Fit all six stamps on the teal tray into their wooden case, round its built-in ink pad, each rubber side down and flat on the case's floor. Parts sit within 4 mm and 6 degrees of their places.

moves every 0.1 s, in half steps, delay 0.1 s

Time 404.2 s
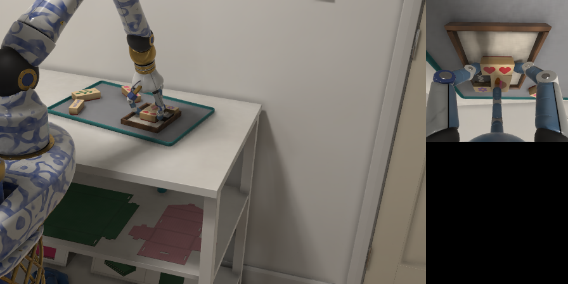C526 R468683676513595528440485578062t500459647i535521647m470517646e440561611

Rt500497500i504502500m497502500
Ri502500500m494503501
hold
hold
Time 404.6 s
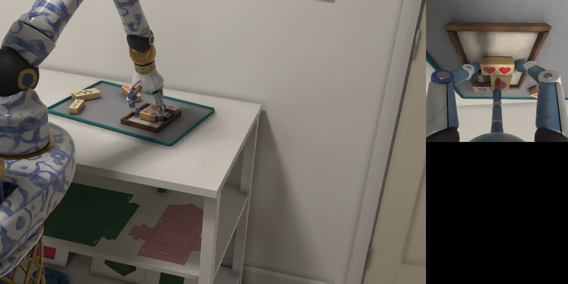C526 R468683676513595528440485578069t500457647i538522647m466520646e440561611

R500492500m498501500
R500478500
R499466504
R499460509499502502500
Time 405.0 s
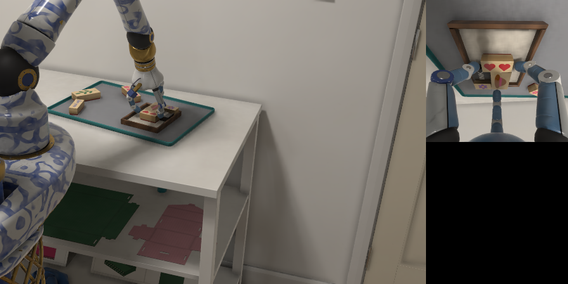C526 R468680677513595528439485578070t500457647i538521647m463521647e439560610

R496464514499506502500t500495500i504503500m495503500
R493472522499510502500t500489500i509506500m490506500
R489484531498512503500t500484500i513508500m486508500
R488492543497516505500t500483500i515509500m484509500
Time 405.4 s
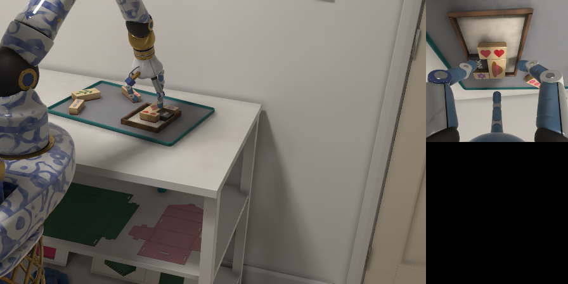C526 R466673681513596527445484582090t500446647i546526647m455526647e436558609

R486496551497518505500t500484500i515509500m485509500
R483498554496520502500t500489500
R483500551496520502500
R482500553496520502500
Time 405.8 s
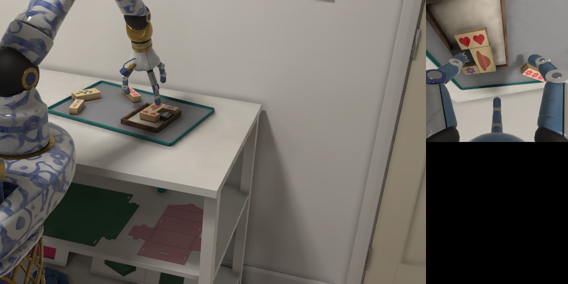C526 R463672690513597522456485588122t500431647i559535647m441534647e433561615

R483502554498520503500
R485504552498520503500
R485506552496522502500
R485508552496522502500
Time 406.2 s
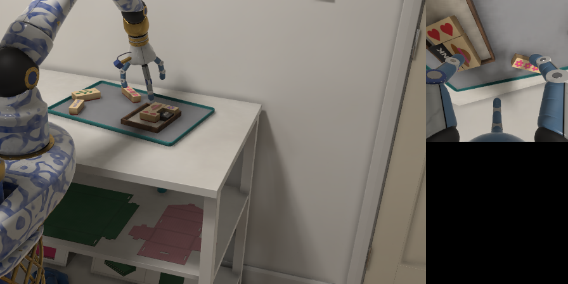C526 R460673701513598518470487595124t500430647i560535647m440535647e429569623

R483510554496520502500
R485510552497520501500
R485510552497520501500
R483512554499520502500
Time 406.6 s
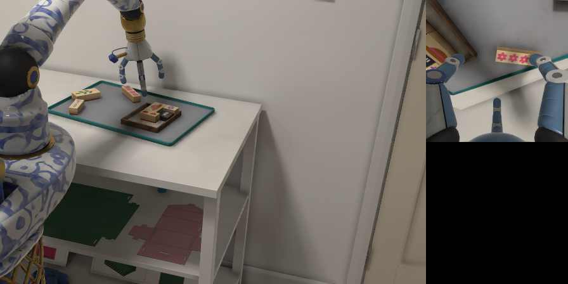C526 R456675712514598512485490598124t500430647i560535647m440535647e425580632

R486514546499518502500
R490512534500514500500
R492506519500506500500
R497502508500502500500
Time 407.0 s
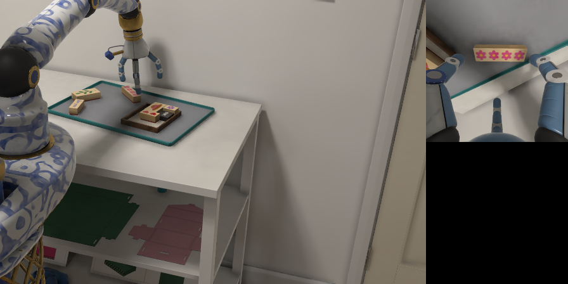C526 R453677720514599509497492600124t500430647i560535647m440535647e423595638

hold
hold
hold
R499512502
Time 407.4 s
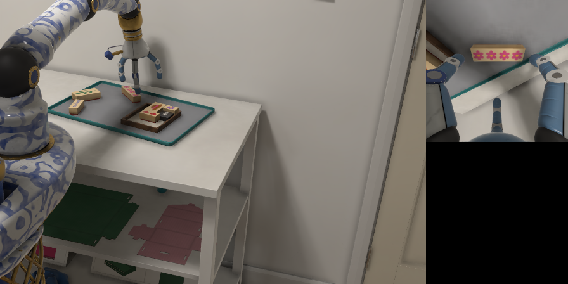C526 R453678721514599508497492600124t500430647i560535647m440535647e423597639

R498526503
R499528502
R500522500t500504500i499499500m502499500
R500510500t500510500i494496500m507496500
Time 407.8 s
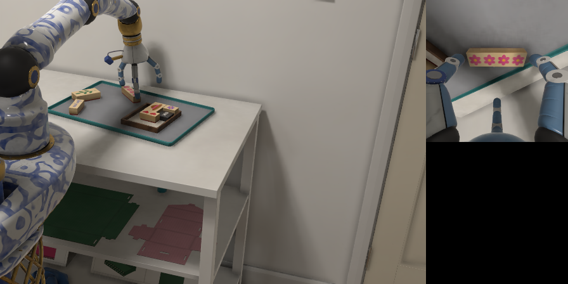C526 R452682721514599508497492600124t500430647i560535647m440535647e423600640

R500504500t500512500i491495500m510494500
Ri491495500m504498500
Rt500498500i498498500m501499500
Ri500497501m500500501
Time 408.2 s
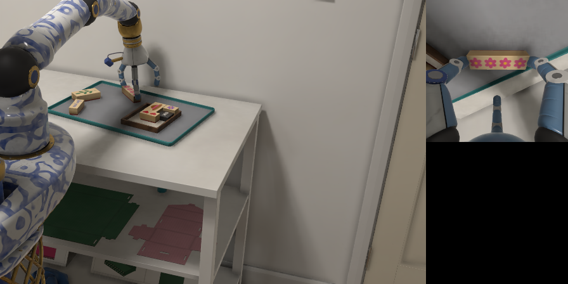C526 R452683721514599509497492600109t500438647i554533647m447531647e423601640

R500498500
R500490500t500505500i497496500m504498500
R500478500i496497500
R502464497500502500500
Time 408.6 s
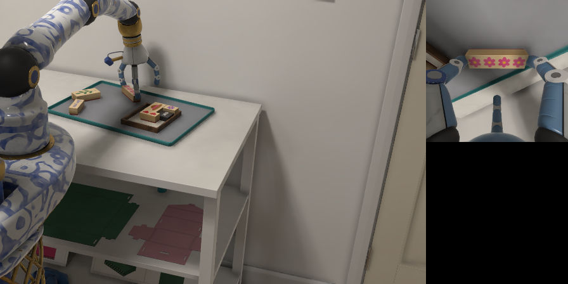C526 R452682721514599509497492600108t500436647i555532647m449530647e423601640

R504454491500506500500m502499500
R507462478500514500500i496496500m501499500
R512474467499524502500
R520486448499536502500
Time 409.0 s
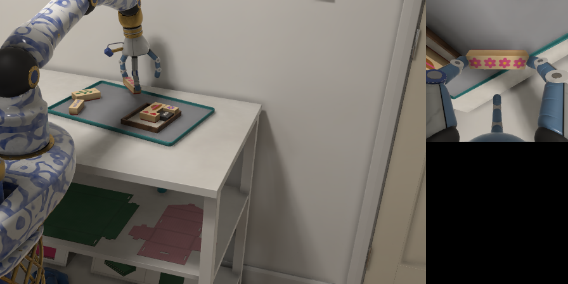C526 R454674718514599508505491600106t500437647i554532647m451528647e423594638

R527490434499546502500
R526492424499550502500i497495500
R526494424499552502500
R524498425497554501500
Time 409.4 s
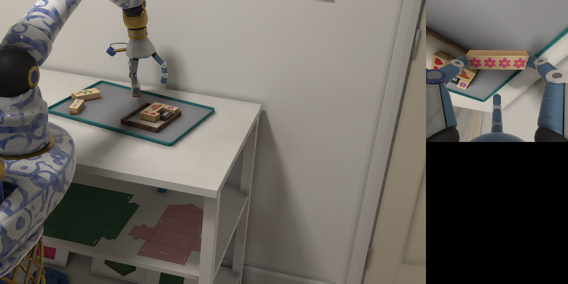C526 R459673704515599503537492593106t500437647i554532646m451528647e423581633

R522500423498552499500
R521502425498552499500
R519504428497550498500
R513508444497540498500
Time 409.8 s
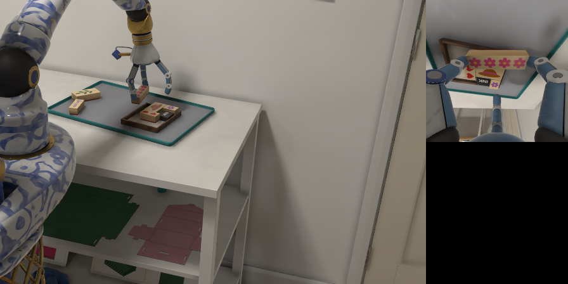C526 R464673689515599497569492572106t500437647i555532646m451528647e422572628

R508510462498526499500
R505506482498512499500
hold
hold
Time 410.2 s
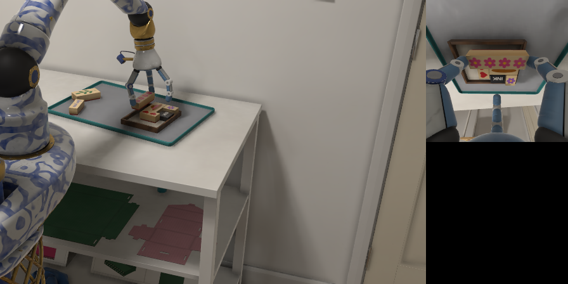C526 R466675682515599493580492559106t500437647i555532646m451528647e421570627

hold
R497502501
R497506501498500499500
R497508501
R500510500
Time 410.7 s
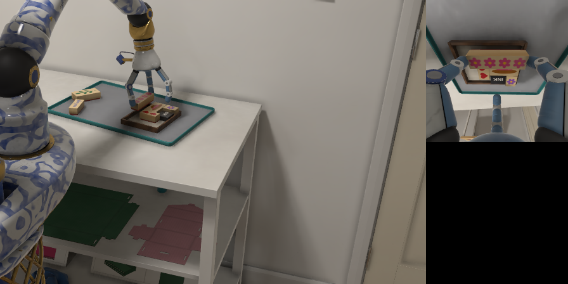C526 R466676682516598493580492560106t500437647i555532646m451528647e421571628

R503512499
R504514498
R502516497
R501516498
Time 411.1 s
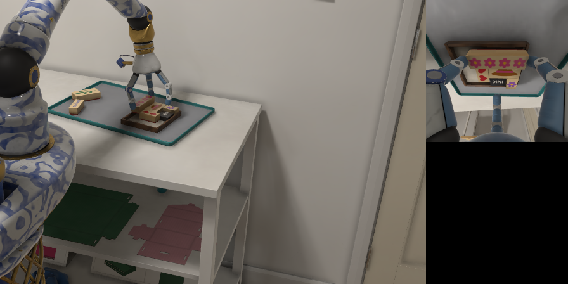C526 R466678682516598492580492559106t500437647i555532646m451528647e421572629

R501514503
R501512506
R501508503
hold
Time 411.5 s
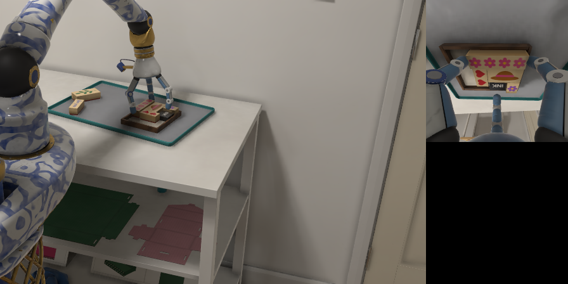C526 R466682682516598492580492559106t500437647i555532646m451528647e421574630

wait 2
Rt500502500i499498500
Rt500499500i500500501
Ri501500500m499501500
R500500500t500498500i501501500m498501500
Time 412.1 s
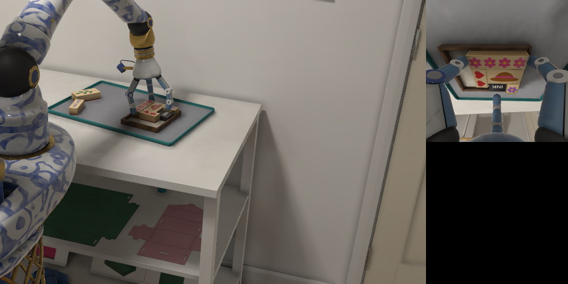C526 R466682682516598492580492559107t500437647i556533646m451528647e421574630

Rt500498500i502501500m497502500
Rt500497500i502501500m497502500
Rt500496500i504502500m492504500
Rt500498500i501500500m493504500
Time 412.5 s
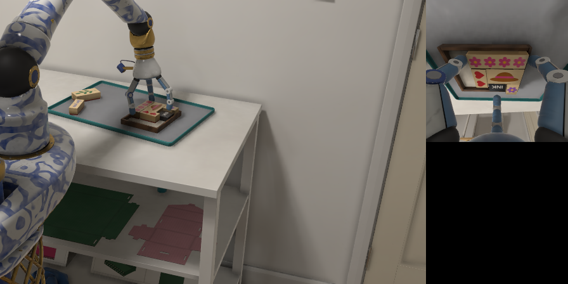C526 R466682682516598492580492559113t500434647i558534647m448530647e421574630

hold
hold
R500494500
R500482500
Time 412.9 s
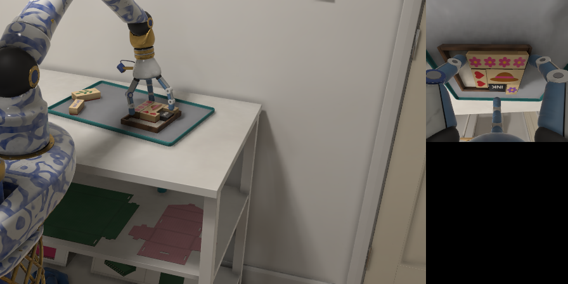C526 R466682682516598492580492559119t500432647i559534646m442533647e421574630

R497472501500502500500
R493464503
R482466509500506500500t500506500i495497500m503498499
R466478516500510500500
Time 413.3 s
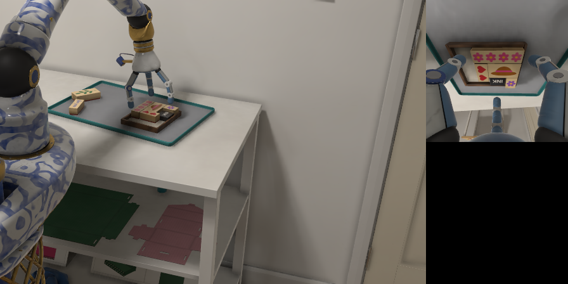C526 R465676683516598492581492558119t500433647i558534646m442533647e420572628

R446490524500516500500m503498500
R425494534500522500500i497498501m503499501
R409496540498526499500t500502500i496498501m504498501
R405500542498528499500t500498500i499500500m501500500
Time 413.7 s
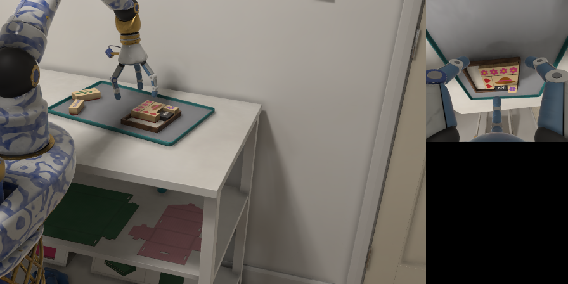C526 R452673688515598490588492547108t500438647i553531647m446531647e414572630

R406504541500528500500t500501500i496498500m504497500
R406508541501528498500t500499500i502501499m499501499
R405510542501526498500
R407514542501526498500
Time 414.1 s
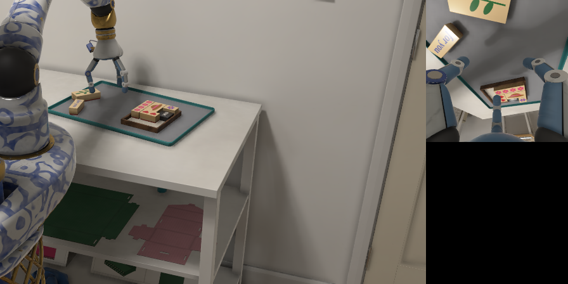C526 R429675697513598487596491526106t500438647i552530647m448531647e401579635

R419514535500524500500
R440514525500518500500m499500500
R466510516500510500500
hold
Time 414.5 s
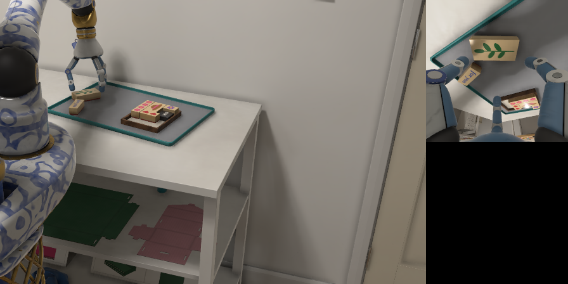C526 R416677702512598485599490513108t500438647i553531646m447531646e396585637

hold
hold
hold
R496514502
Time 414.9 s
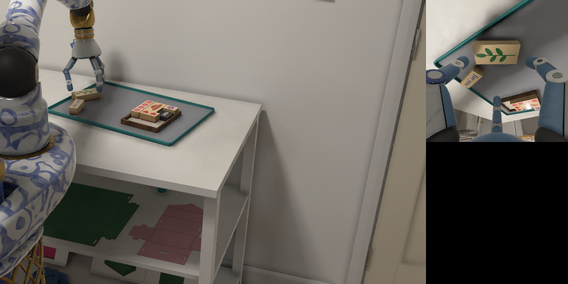C526 R415678703512598485599490512108t500438647i553531646m446531646e396587638

R495526504500498500500
R498528503
R500522500t500503500i497498500m503498500
R500512500t500509500i492495500m508495500
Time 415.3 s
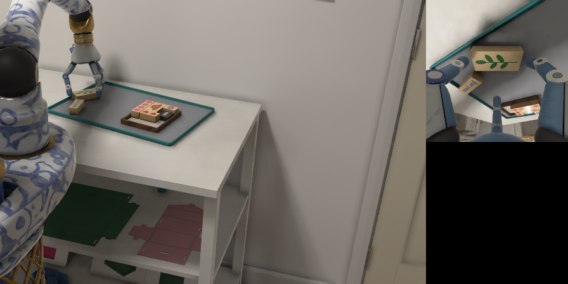C526 R415682703512598484599490513108t500438647i553531646m446531646e396589639

Rt500506500i498499500m501499500
Ri495497501m504498501
Rt500501500m503498500
Ri496497500m504498500
R501498498t500503500i496497500m504498500
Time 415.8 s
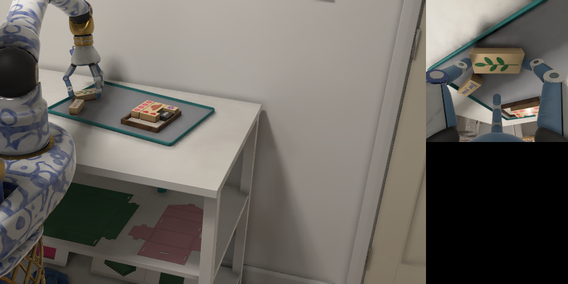C526 R414683703512598485599490513095t500444647i548528647m453527647e396590639

R501490498t500504500i496497500m503498500
R500480500t500505500i496497500m503498500
R502464497500502500500t500505500i496496500
R507454493500506500500
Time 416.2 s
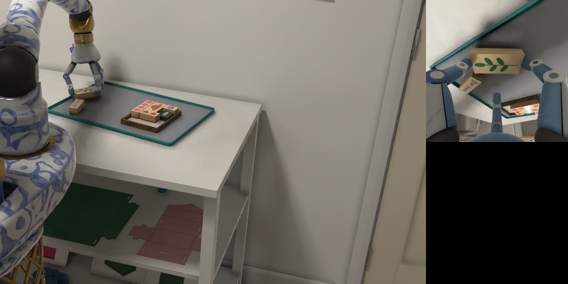C526 R415681703512598485599490513091t500444647i547528647m456525647e396589639

R518462481502512501500
R529476467502520501500
R547484447502534501500
R559488433502544501500
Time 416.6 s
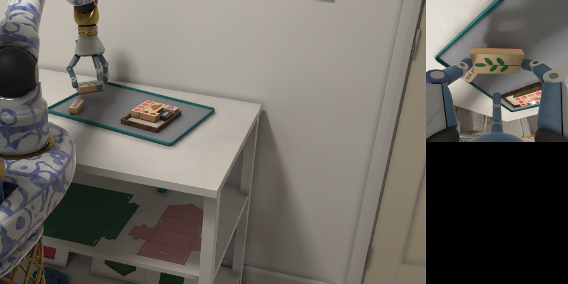C526 R419674698509598485600491502091t500445647i547528647m456525647e397581636

R563492427502548501500
R563496427500548500500
R565496428500548500500
R565498431500548500500
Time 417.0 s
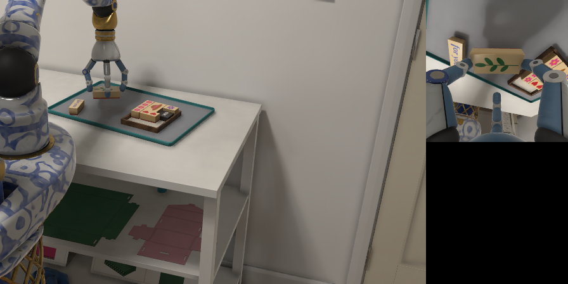C526 R433673683503599484594492467091t500445647i547528647m456525647e401571630

R565500431497548501500i497494500m501500500
R564502432497546501500
R563504434497548501500
R562504436496546499500
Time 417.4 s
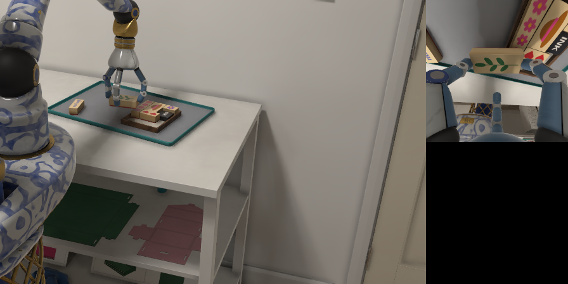C526 R447673669496599483577492437091t500445647i547527647m457525647e408566626

R548506450496536499500
R532508466498524499500
R516506484498512499500
hold
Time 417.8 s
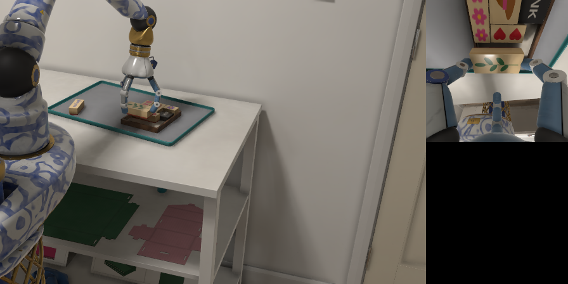C526 R456675660492598483560491420090t500445647i547527647m457525647e413565625

hold
hold
R503502499499498502500
R503504502496498502500
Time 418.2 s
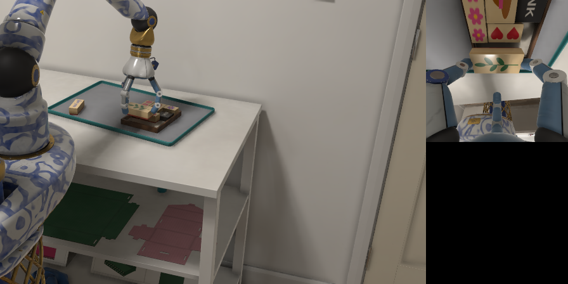C526 R456675660492598482559490420090t500445647i547527647m457525647e414566625

R503508502
R502510501
R501512503
R502514504
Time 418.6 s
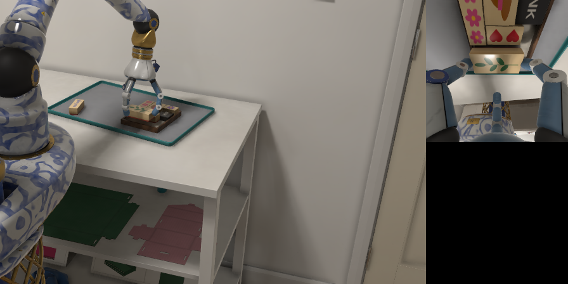C526 R457677660492598480560489421090t500445647i547527647m457525647e415568627

R501516503
R500516500
R497516501
R496516499
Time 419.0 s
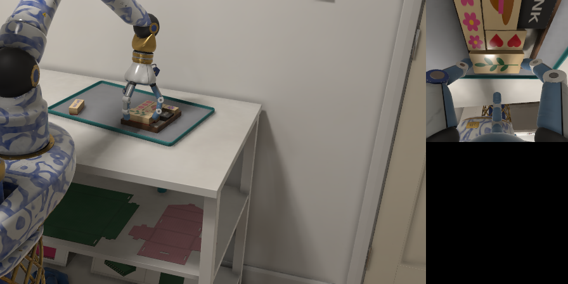C526 R457680660492598480560489421090t500445647i547527647m457525647e415570628

R497510501
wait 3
Rt500502500i498498500
Rt500501500i500500501
Rt500499500i501500500m499501500
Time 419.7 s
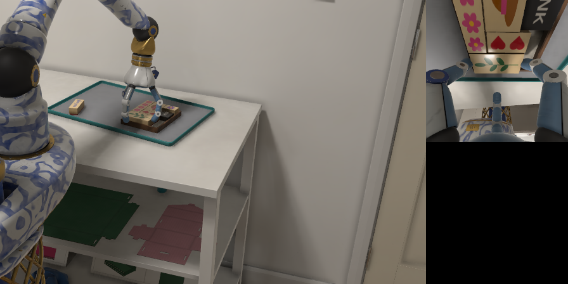C526 R457682661492598480560489421091t500444647i547528647m457525647e415571629

Rt500498500i501500500m498501500
Rt500497500i502501500m497502500
Rt500497500i502501500m497502500
Rt500497500i504502500m493504500
Rt500499500i502501500
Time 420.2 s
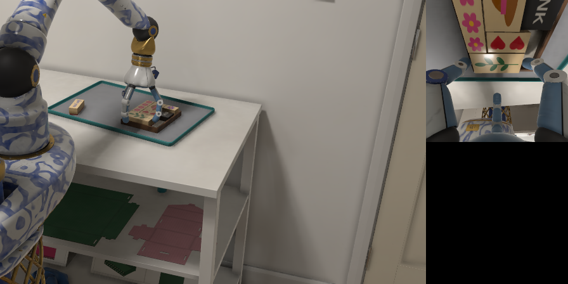C526 R457682661492598480560489421097t500441647i550529647m454527647e415571629

hold
hold
R500494500
R500484500
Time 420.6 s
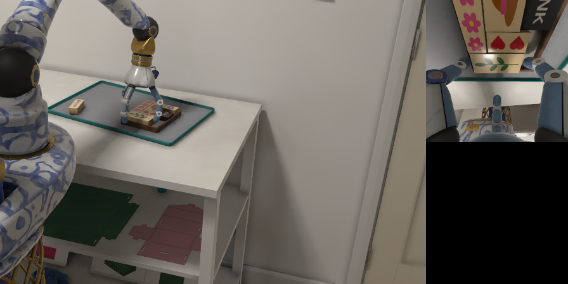C526 R457682661492598480560489421103t500440647i552530647m449530647e415571629

R497472501502496501500
R492462504502490501500
R486466507502482501500t500506500i497498500m504497500
R478480512504476501500
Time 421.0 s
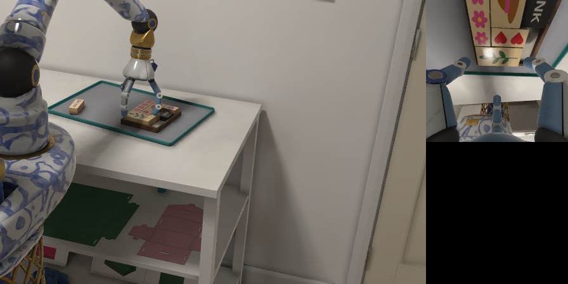C526 R456676661492598481564490424103t500441647i552530647m449530647e414568627

R470492516504464501500
R461496522506450502500t500498500i500500499m501500500
R453498527507440500500t500501500i496498500m504498500
R451498527507438500500t500498500i499499500m501500500
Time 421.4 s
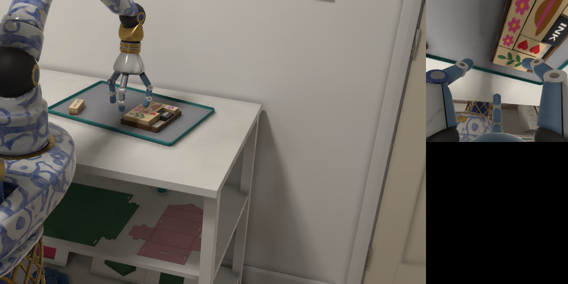C526 R449674665497599483584493446095t500445647i549528647m453527647e411564625

R448500528506438499500t500501500i498499500m502499500
R451502527504438498500t500503500i495497500m504498500
R451502527504438498500t500501500i498499500m501499500
R449502526501438498500i501500500m498501500
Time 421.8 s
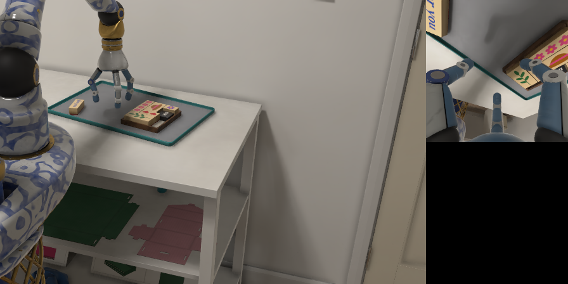C526 R438674671505599488599493489088t500447647i545526647m456526647e405562623

R451502527499438497500i502501500
R450504529498438496500
R451504527499438494500
R451506527499438494500
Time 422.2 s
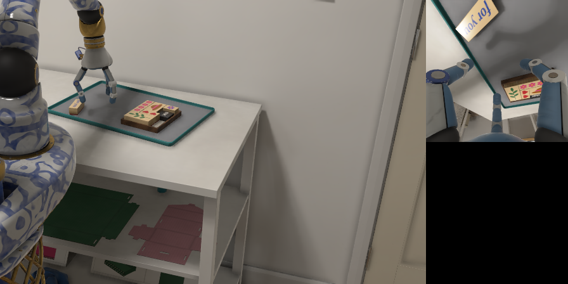C526 R427675676513599492594491534091t500446647i546527647m454527647e400561622

R451508527496438495500
R451510527494438494500
R456510523494446494500
R467508517496462495500
